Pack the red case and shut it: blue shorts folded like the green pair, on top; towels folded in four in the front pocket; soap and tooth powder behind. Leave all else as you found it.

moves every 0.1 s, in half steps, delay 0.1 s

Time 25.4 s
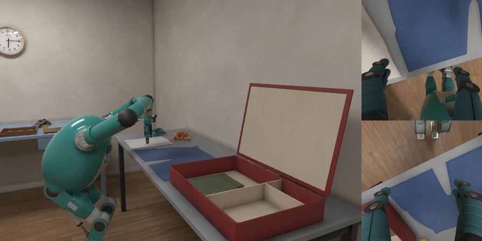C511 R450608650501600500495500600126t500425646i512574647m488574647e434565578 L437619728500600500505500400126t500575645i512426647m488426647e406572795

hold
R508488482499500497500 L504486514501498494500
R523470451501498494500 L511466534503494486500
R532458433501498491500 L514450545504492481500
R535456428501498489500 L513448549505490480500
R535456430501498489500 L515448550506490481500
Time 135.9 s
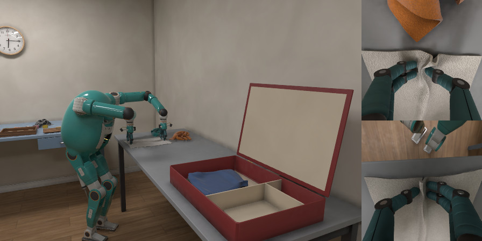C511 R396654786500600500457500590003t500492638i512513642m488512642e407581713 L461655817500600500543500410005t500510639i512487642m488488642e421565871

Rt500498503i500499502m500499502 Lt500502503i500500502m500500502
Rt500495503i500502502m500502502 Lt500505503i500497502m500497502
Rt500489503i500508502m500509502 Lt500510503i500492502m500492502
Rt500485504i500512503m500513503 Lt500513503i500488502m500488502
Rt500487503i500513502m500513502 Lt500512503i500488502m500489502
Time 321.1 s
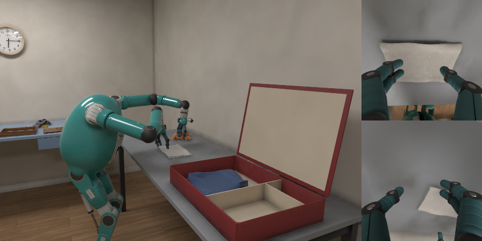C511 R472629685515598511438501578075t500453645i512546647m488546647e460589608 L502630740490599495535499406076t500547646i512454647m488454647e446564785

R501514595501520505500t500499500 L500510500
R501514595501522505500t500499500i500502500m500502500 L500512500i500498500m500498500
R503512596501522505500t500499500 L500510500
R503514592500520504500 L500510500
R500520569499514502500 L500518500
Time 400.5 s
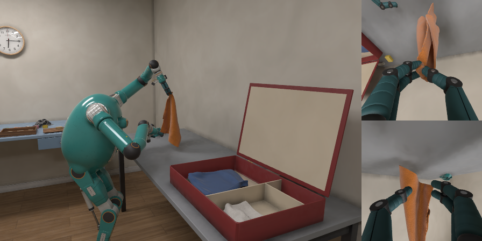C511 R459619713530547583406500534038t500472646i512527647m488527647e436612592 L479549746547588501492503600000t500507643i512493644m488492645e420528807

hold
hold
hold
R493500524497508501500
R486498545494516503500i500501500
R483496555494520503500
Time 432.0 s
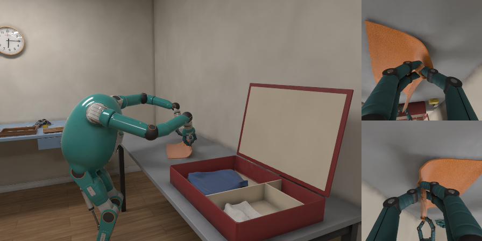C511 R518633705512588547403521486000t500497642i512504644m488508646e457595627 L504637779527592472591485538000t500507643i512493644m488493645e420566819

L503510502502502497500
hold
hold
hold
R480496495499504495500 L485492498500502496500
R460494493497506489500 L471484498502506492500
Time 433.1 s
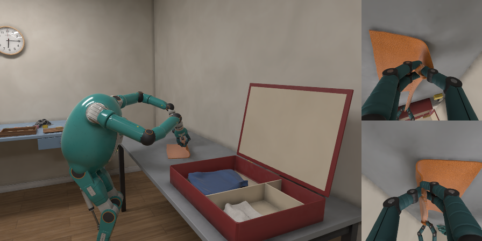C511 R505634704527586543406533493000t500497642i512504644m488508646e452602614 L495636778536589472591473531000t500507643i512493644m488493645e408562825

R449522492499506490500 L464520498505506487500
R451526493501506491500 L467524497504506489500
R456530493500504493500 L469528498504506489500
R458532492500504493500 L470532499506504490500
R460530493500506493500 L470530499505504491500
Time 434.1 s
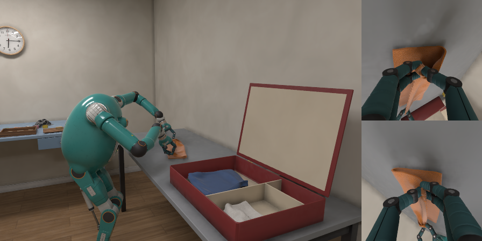C511 R485647701541582540411545501000t500497642i512504644m488508646e442614606 L481648776549583473587456521000t500507643i512493644m488493645e399563829

L498502503
hold
hold
R501500498 L496500502
L492500502
L491500504
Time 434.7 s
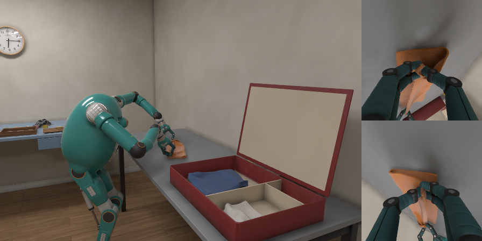C511 R484648701542581540411545502000t500497642i512504644m488508646e441615605 L480649776549583473587455521000t500507643i512493644m488493645e398562829

R498498499i500486493 L491500504m500516492
Rt500512494i500491496m500487494 L494498503501500503500t500486493i500511495m500511495
R499498497t500499500i500501500m500498498 L497498505t500500499i500500499m500500499
R500498496499500502500t500487503i500510502m500507501 L499498506501500503500t500510503i500491502m500491502
Rt500488504i500509502m500505501 L497498505500500504500
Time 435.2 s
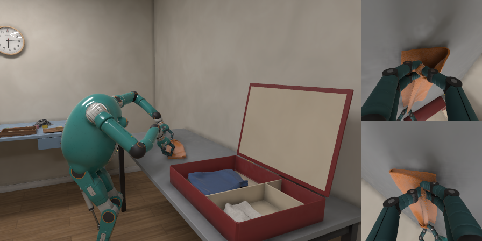C511 R483648701542581540411545502000t500495642i512507645m488510646e441615605 L478648777548583473588456521001t500509643i512491645m488491645e397562829

R500498500499498502500t500482503i500514501m500512501 L498496503t500516502i500486502m500485502
R498496499t500493501i500506500m500505500 L496496502501502503500t500507501i500494501m500493501
R492494493499500502500t500494500i500506500m500506500 L492494507t500507500i500493500m500492500
R488490489498500503500i500503500m500504500 L487490511501504503500t500502500i500497500m500497500
R485488487t500497500i500504500m500504500 L486488513501504503500t500504500i500496500m500496500
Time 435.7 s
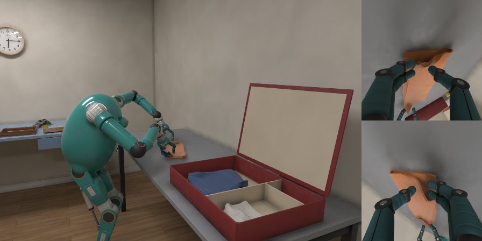C511 R482647699540583540410544501023t500479646i512520646m488519647e442614604 L476647778546585473589459519028t500523646i512478647m488478647e395559830

R486488485496500502500t500497500i500504500m500504500 L485486514502504501500i500497500
R486490485495500504500 L485486514502506501500t500504500i500496500m500496500
R486486488495502504500t500496500i500504500m500504500 L486486513502506504500
R490476490497508510500t500494500i500505500m500505500 L494476510508512507500t500505500i500495500m500495500
R492466491497516514500t500496500i500503500m500503500 L500462507514518512500t500503500i500497500m500497500
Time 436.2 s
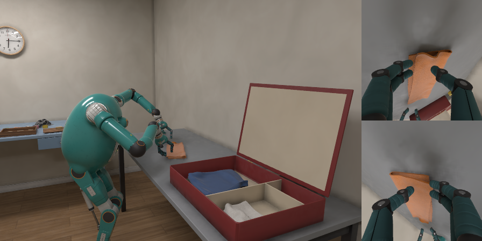C511 R478644695538585536408540500034t500474646i512525647m488525647e443611602 L472643782542587473591460514038t500528646i512473647m488473647e391555830

R493462492497520517500t500493500i500507500m500507500 L501456505514522515500t500507500i500493500m500493500
R492460493497522517500t500497500i500504500m500504500 L501458503516522516500t500503500i500497500m500497500
R491460492497522517500t500491500i500510500m500510500 L502456504517522514500t500507500i500492500m500492500
R492460493497520517500t500497500i500503500m500503500 L503456502515524513500t500503500i500497500m500497500
R497466501498524515500t500492500i500508500m500508500 L509462496514526512500t500507500i500493500m500493500
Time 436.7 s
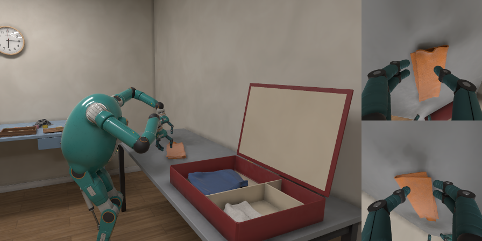C511 R475633693530591528405526518052t500465646i512534647m488534647e448606607 L473632784526594480595472489054t500536646i512465647m488465647e395553829

R500472512499526513500t500497500i500503500m500503500 L517468487513526510500t500503500i500497500m500497500e540500491
R502474517499528511500t500492500i500508500m500508500e526470531 L521472484511528509500t500507500i500493500m500493500
R504474516499528509500t500497500i500504500m500504500e530456524 L521470484509528508500t500503500i500496500m500496500
R503476515499528509500t500493500i500507500m500507500e528456520 L519472483509528508500t500506500i500494500m500494500
R503472515501528510500t500496500i500504500m500504500e525454521 L522468482510528506500
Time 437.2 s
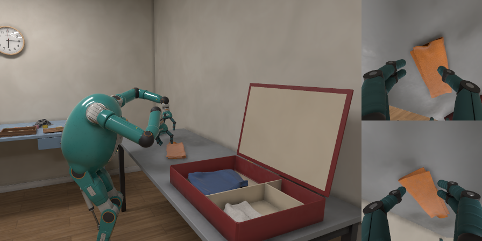C511 R476626696526594521410516541066t500458646i512541647m488541647e454598615 L477624781513598485591482463067t500543646i512459647m488458647e406554825

R501474514500528512500t500494500i500506500m500506500e520454521 L519472483512528507500t500506500i500494500m500494500
R501476514499526509500e517456519 L518474485512528507500t500504499
R501484510500516504500e511472513 L512482491507518504500
hold
L500500500
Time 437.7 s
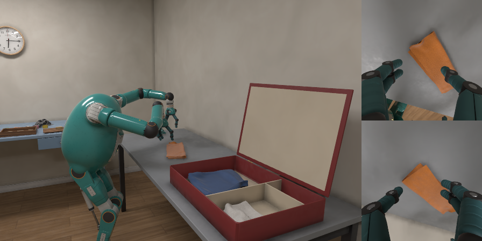C511 R476620699523596516419510558079t500451646i512547647m488548647e458590619 L481618777506600492582491443080t500549645i512452647m488452647e414555821

hold
R501500503500502500500t500499500i500501500m500501500 L502502497500502500500t500501500i500499499m500499499
R502506520501512503500e506488517 L513510482501512503500
R506512538501524505500t500498500i500502500m500502500e511480536 L524516466501524505500i500498500m500498500
R507516548501528505500e508488551 L529520457501530505500t500501500
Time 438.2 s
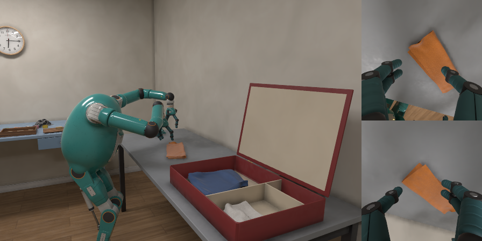C511 R476621702523596515423509563080t500451646i512548647m488548647e459587623 L482619775504600492578492438081t500550645i512452646m488452646e419557819

R507516548500530504500t500498500i500502500m500502500 L529520457501530505500t500502500i500498500m500498500
R507514548500530504500 L529518457501530505500
R507516548501530505500t500498500i500502500m500502500 L528520456503530506500t500502500i500499500m500499500
R507516548501530505500 L528518456503532506500i500499500m500499500
R505516547501530505500t500498500i500502500m500502500 L530518455501532505500t500502500i500498500m500498500
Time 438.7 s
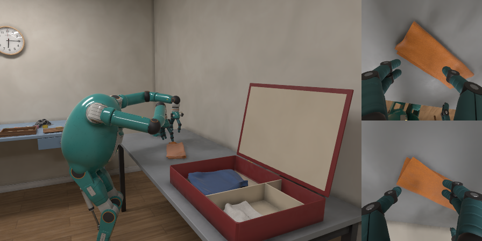C511 R478625715521597509443504582085t500448646i512551647m488551647e460588638 L490624763496600494557497418086t500552645i512449647m488449647e433561808

R505514547501530505500 L529520457501530505500
R507514548501530503500t500498500i500502500m500502500 L529520457501530505500t500502500i500498500m500498500
R507514548501530503500 L529518457501530505500
R506516545501528505500 L527518458501530505500
R505522535502522504500 L520526465501522503500e527508458
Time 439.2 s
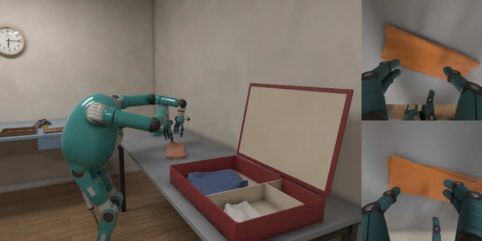C511 R480629727518598504469502595089t500446646i512553647m488553647e457588654 L498629751489599498532501405090t500554645i512447647m488447647e444566794

R503530527502516501500 L512534475500514500500
R500536521500512500500 L509536480498512499500
R500536521500510500500 L506540481497512501500
R502534520502510501500 L508538482497510501500
R502534520502512501500 L509538480500510500500
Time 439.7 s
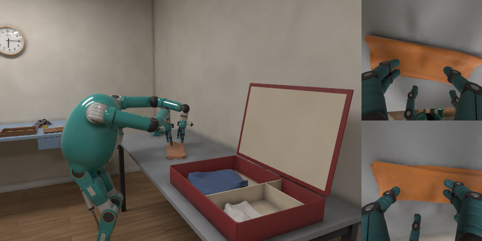C511 R481638734516599502482501598090t500446646i512553647m488553647e454591661 L500638744487599498518501402090t500554645i512447647m488447647e447571787

R501534519502512501500 L509536480500512500500
R501532519500510500500 L508534482497510501500
R500520512500506500500 L504522489497506501500
hold
R500500500
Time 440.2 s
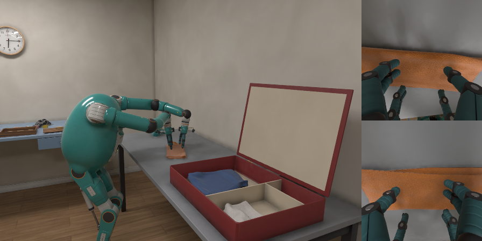C511 R481645738515599501491500600090t500446646i512553647m488553647e451593666 L502646740486599498510500400090t500554645i512447647m488447647e449575782

hold
R500502500 L500502500
R500508500 L500508500
R500512500 L500514500
R500516500 L502516501
R500516500 L502516501
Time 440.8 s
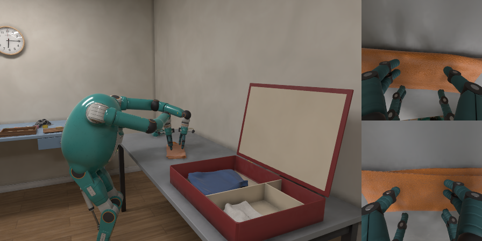C511 R481647738515599501491500600090t500446646i512553647m488553647e451594666 L502648740486599498510500400090t500554645i512447647m488447647e449576782

R500516500 L500518500
R500514500 L498518499
R500512500 L500514500
R500508500 L500510500
R500506500 L500508500
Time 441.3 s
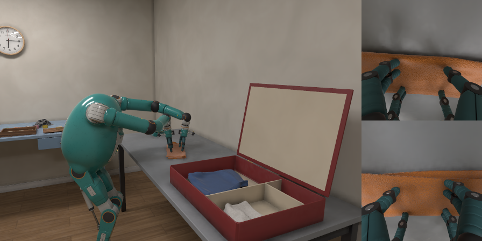C511 R481651738515599501490500600090t500446646i512553647m488553647e450596666 L502652740486599498510500400090t500554645i512447647m488447647e449578781

R500508500 L500508500
R500508500 L500508500
R500508500 L500510500
hold
L502506501
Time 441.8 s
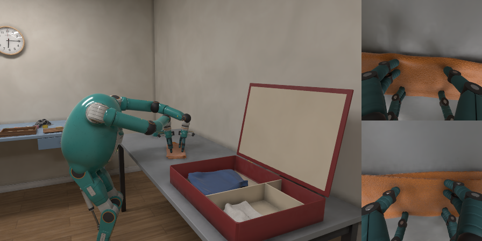C511 R481652738516599502491500600090t500445646i512553647m488553647e450596666 L502654740486599499510500400091t500554645i512446646m488447647e449579781

hold
Rt500501499m500500499 Li500501501
R500506500
R500508500m500501499 L500506500i500502501
R500510500t500501500m500499500 L500508500t500499501i500501501
Rt500507501i500495501m500494501 Lt500491501i500507501m500506501
Rt500513501i500490501m500490501 Lt500483500i500514501m500513500
Rt500516500i500487500m500488500 Lt500475498i500521500m500519500
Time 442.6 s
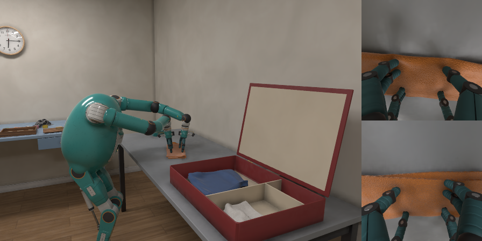C511 R481652739516599503490499600082t500451646i512552646m488549647e450597665 L502654740486599499510501400080t500547646i512448647m488451647e449579781

Rt500515499i500486500m500488500 Lt500476496i500523499m500519498
Rt500515498i500484499m500487499 Lt500485497m500514498
Rt500508499i500489500m500492499 Lt500488497i500517498m500514498
Rt500508499i500487500m500490499 Lt500499500i500507500m500504500
Rt500504500 Lt500514502i500493501m500491501
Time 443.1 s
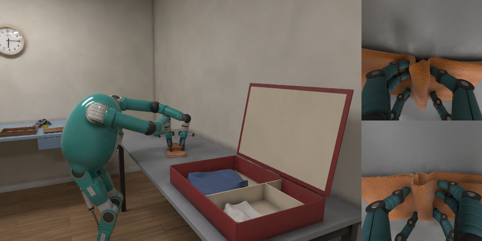C511 R481652739515599503490499600049t500469644i512537645m488534646e450597666 L502654740486599499510501400033t500522642i512471645m488473645e449579781

Rt500502500m500495500 Lt500524503i500483502m500481501
Rt500500501 Lt500523502i500482502m500481501
L502506501500500500500t500518500i500482501m500484500
Lt500512500i500485501m500489500
Rt500499501i500498501 L501508503t500508500i500488501m500492500
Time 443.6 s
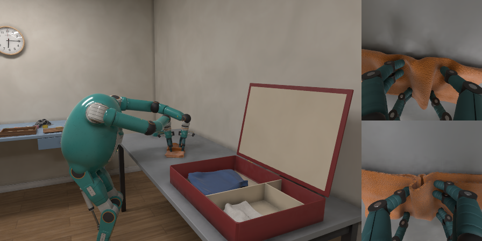C511 R481652739516599502490499600043t500471645i512532645m488530646e450596666 L502654740486599499510501400081t500550645i512454646m488451646e450579780

Rm500500501 Lt500499500i500497500m500501500
Rt500495501i500502501m500503501 Lt500488500i500508500m500508500
Rt500489501i500508501m500510501 Lt500476498i500518499m500517499
Rt500485500i500512501m500514500 Lt500468495i500525498m500524498
Rt500486500i500513501m500513500 Lt500473494i500525497m500523497
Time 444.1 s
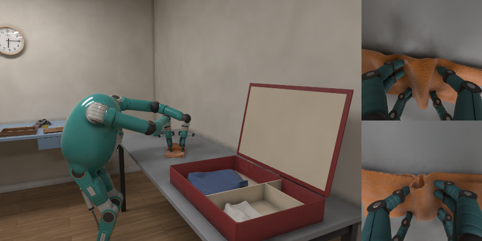C511 R481652739516599502491499600056t500462646i512535646m488536647e450596666 L502654740486599500510501401049t500531644i512465645m488464646e449579781

Rt500489500i500513501m500511500 Lt500483496i500519497m500517497
Rt500492500i500512501m500508500 Lt500495500i500511499m500509499
Ri500510501m500506500 Lt500500502i500505501m500503501
Rt500498500i500503501m500502500 Lt500502503i500502502
Rt500509500i500492500m500493500 Lt500507503i500496503m500495502
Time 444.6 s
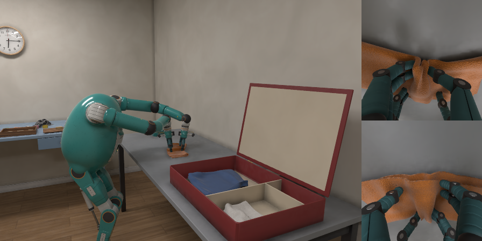C511 R481652738516599502491499600076t500452646i512544646m488547647e450596666 L502654740486599499510501401022t500518643i512480644m488479645e449579781

Rt500521498i500484499m500484499 Lt500517503i500485503m500486502
Rt500530494i500476497m500476497 Lt500523502i500479502m500481501
Rt500524495i500478497m500479497 Lt500520501i500478501m500482500
Rt500513497m500486498 Lt500516500i500480501m500485500
Rt500503501i500492501m500493500 Lt500511500i500483501m500489500
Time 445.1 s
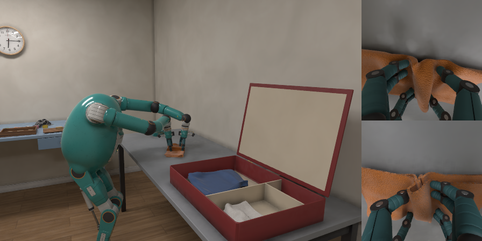C511 R481652739516599502491499600022t500482641i512521643m488523644e450597666 L502654740486599499510500400065t500543645i512463646m488459646e449579781

Rt500498503i500496502m500497501 Li500486500m500492500
Ri500498502m500499501 Lt500499500i500496501m500501500
Rt500493502i500504502m500504501 Lt500489499i500509500m500509500
Rt500485502i500514502m500512501 Lt500477498i500519499m500518499
Rt500480502i500520502m500518501 Lt500469494i500526496m500524497
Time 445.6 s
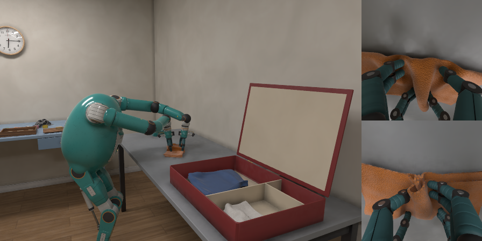C511 R481652739516599502491500600030t500475644i512521645m488524646e450596666 L502654740486599499510501401058t500537645i512463646m488462646e449579781

Rt500482501i500521501m500517501 Li500522496m500521496
Rt500486500i500520501m500514500 Lt500488497i500514498m500514498
Rt500490500i500517501m500510500 Lt500499501i500507501m500506500
Ri500514501m500507500 Lt500502503i500503503m500501502
Rt500501500i500505501m500500501 Lt500503502i500501502
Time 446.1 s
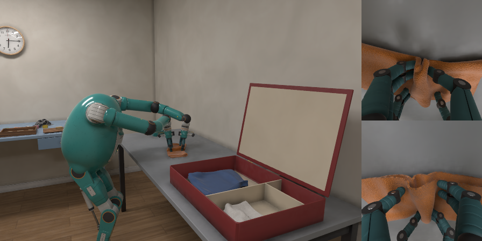C511 R481652738516599502491500600069t500455645i512541646m488543646e450596666 L502654740486599499510500401020t500518642i512483644m488481644e449579781

Rt500510500i500492501m500492500 Lt500506502i500496502m500495501
Rt500522497i500482499m500483498 Lt500514502i500486502m500488501
Rt500530493i500475496m500476496 Lt500518502i500480502m500483501
Ri500478496m500480496 Lt500516501i500480501m500484501
Rt500511498i500487498m500487498 Lt500512501i500482501m500487501
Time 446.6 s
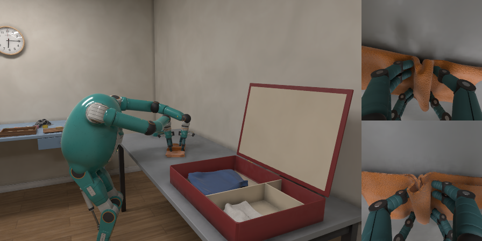C511 R481652739515599502491499600020t500483640i512520643m488522644e450597666 L502654740487599499510500400050t500535645i512470645m488467646e449579781

Rt500500502i500495501m500495500 Lt500509500i500485501m500490500
Rt500497503i500498502m500499502 Li500487501m500493500
Rt500497503i500499502m500500502 Lt500503500i500495501m500497500
Rt500494502i500504502m500504501 Lt500489499i500508500m500508499
Rt500487502i500512502m500511501 Lt500477496i500518498m500518498
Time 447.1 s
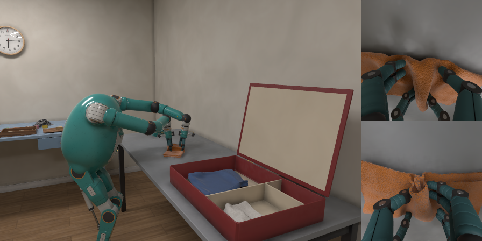C511 R481652739516599502490500600021t500481643i512518644m488520645e450596666 L502654740486599499510500400063t500541645i512461646m488460646e449579781

Rt500483502i500518502m500516501 Lt500469492i500525496m500524496
Rt500485501i500518502m500515501 Li500521496m500520496
Rt500488501i500517502m500513501 Lt500490498i500512499m500512498
Rt500491501i500515502m500509501 Lt500500503i500504501m500504501
Ri500513502m500507501 Lt500503504i500501502m500500502
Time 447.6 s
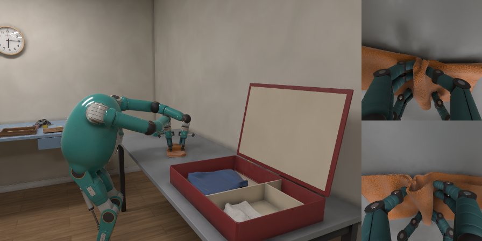C511 R481652738516599502490500600056t500462645i512533645m488537646e450596666 L502655740486599499510500400015t500515641i512483643m488483644e449579781

Rt500501501i500505502m500500501 Lt500503503i500500502m500499502
Rt500510499i500493500m500493499 Lt500506502i500496502m500496501
Rt500521496i500484498m500484497 Lt500512502i500489502m500490501
Rt500529491i500476495m500477494 Lt500516502i500484502m500486501
Rt500521493i500481496m500481496 Lt500515501i500484502m500486501
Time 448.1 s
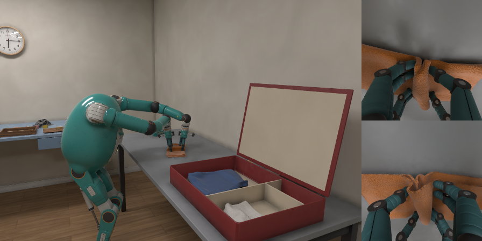C511 R481652739515599502490499600026t500480642i512523644m488524644e450597666 L502654740487599499510500400034t500527645i512477645m488475646e449579781

Rt500508498i500490499m500490499 Lt500512501i500485502m500489501
Rt500499503i500497502m500498502 Lt500508501i500487502m500491501
Rt500497503i500499502m500500502 Lt500505501i500488502
Rt500497502m500501501 Lt500499500i500496501m500500501
Rt500495502i500503502m500504501 Lt500490498i500507499m500508499
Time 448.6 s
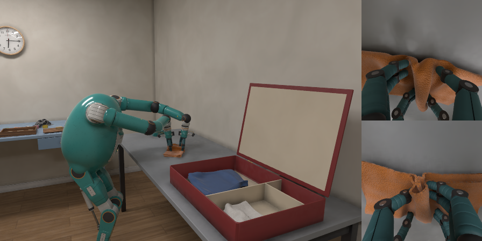C511 R481652739516599502490500600017t500483643i512517644m488518645e450596666 L502654740487599499510500400056t500537646i512466646m488464647e449579781

Rt500489502i500510502m500509501 Lt500479495i500516497m500517497
Rt500486502i500514502m500513501 Lt500471491i500523495m500523494
Rt500487501i500515502m500512501 Lt500479494m500518496
Rt500490501i500515502m500510501 Lt500492499i500510500m500509499
Rt500493501i500513502m500508501 Lt500501502i500503502m500502501
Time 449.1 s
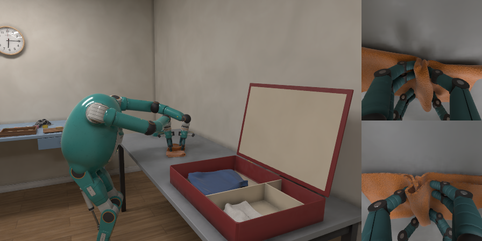C511 R481652738516599502490500600043t500468645i512527645m488530646e450596666 L502655740486599499510500400012t500513640i512484643m488484643e449579781

Rt500495501i500512502m500506501 Lt500502502i500502502m500501501
Rt500501501i500504502m500500501 Lt500502502i500501501m500500501
Rt500510498i500495500m500493499 Lt500504502i500497501m500497501
Rt500521495i500485498m500484497 Lt500510502i500491502m500492501
Rt500528490i500478495m500478494 Lt500513502i500487502m500488501
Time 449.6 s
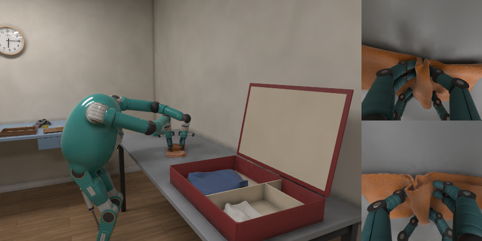C511 R481652739516599502490499600034t500475644i512526645m488527646e450596666 L502654740487599499510500400020t500519644i512483644m488481645e449579781

Rt500518494i500483497m500483496 Lt500512502i500486502m500489501
Rt500506499i500492499m500492499 Lt500510501i500487502m500491501
Rt500500502i500497501m500498501 Lt500507501i500488502m500493501
Rt500499502i500498501m500499501 Lt500505501i500490502
Rt500498502i500499502m500500501 Lt500499501i500497502m500500501
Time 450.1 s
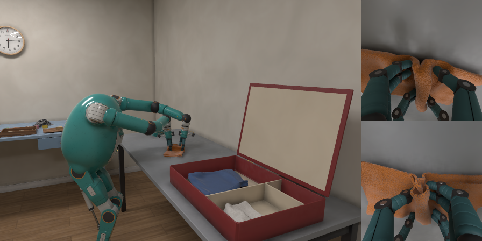C511 R481652739515599502490500600015t500484642i512516644m488517645e450596666 L502654740487599499510500400045t500533645i512471646m488469646e449579781

Rt500496502i500502502m500502501 Lt500490498i500506500m500507499
Rt500492502i500507502m500507501 Lt500479494i500515497m500516496
Rt500489502i500510502m500510501 Lt500473490i500522494m500522494
Rt500490501i500511502m500510501 Lt500483494i500516496m500515496
Rt500492501i500512502m500508501 Lt500495500i500507500m500506500
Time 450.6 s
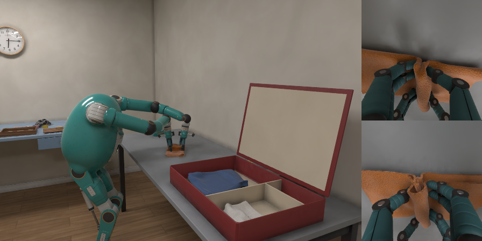C511 R481652739515599502490500600030t500475645i512520645m488524646e450596666 L502655740486599499510500400010t500513640i512485643m488485643e449579781

Rt500494501i500512502m500507501 Lt500500502i500502501m500501501
Ri500511502 Lt500501502i500501501m500500501
Rt500501501i500504502m500500501 Lt500501501i500501501m500500501
Rt500509498i500495500m500493499 Lt500503501i500498501m500498501
Rt500519494i500487497m500485496 Lt500508502i500494502m500494501
